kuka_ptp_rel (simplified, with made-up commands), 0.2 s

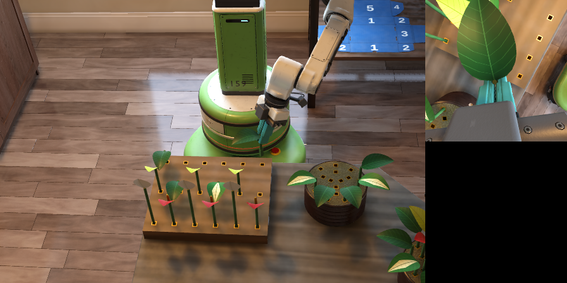R joints -86 75 110 104 -83 -57 37, 720 136 983, 22 -30 -93, -82 -58 0, 7. Torso joints 582. Base. Camera 2089 247 2351, -70 -13 -71, -11 99 -8

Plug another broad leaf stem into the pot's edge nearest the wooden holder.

PTP_REL {A1 0.34, A2 -0.57, A3 -1.81, A4 -8.70, A5 -7.47, A6 -3.58, A7 18.86}
GRIP(0.0)
